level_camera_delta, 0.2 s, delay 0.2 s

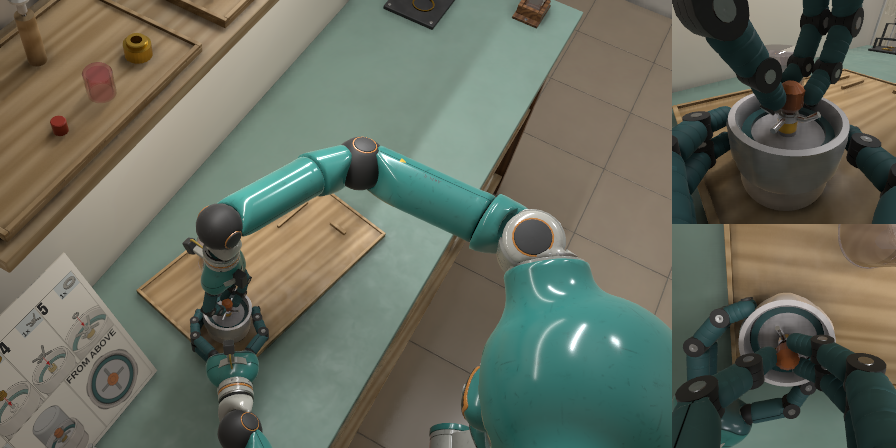R -91 1229 673, 1 100 -2, 55 1 83, 8, tips 0 -13 145, 12 10 146, -12 14 146. L -90 1268 666, -18 16 97, 98 -1 18, 84, tips 0 54 145, 12 -48 147, -12 -48 147. Base. Camera 1321, 7 82 57, 100 -9 0

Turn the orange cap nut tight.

R500498500500495500504t500497500i500502500m500502500 L499501500500500500485t500471498i500521498m500523498 B500500500
